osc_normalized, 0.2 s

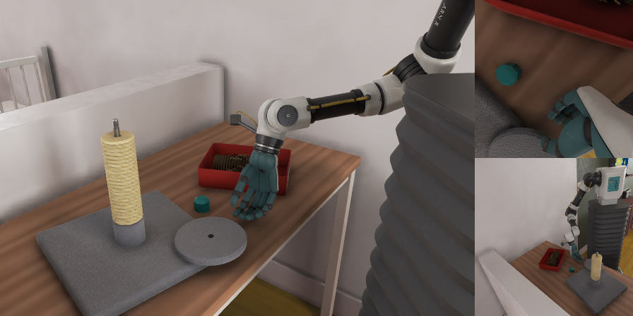R 359 -314 55, 59 66 -45, -30 -34 -89, 29, tips 15 25 125, 21 69 125, 4 69 125, -12 69 122, -28 71 109. Base. Camera 455 419 536, -12 -89 -44, -99 12 1

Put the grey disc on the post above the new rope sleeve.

[0.043, 0.045, -0.044, 0.000, 0.000, 0.000, 0.39, 0.000, 0.000, 0.000, 0.000, 0.000, 0.000, 0.000, 0.000, 0.000, 0.000, 0.000, 0.000, 0.000, 0.000, 0.000, 0.000, 0.000, 0.000]
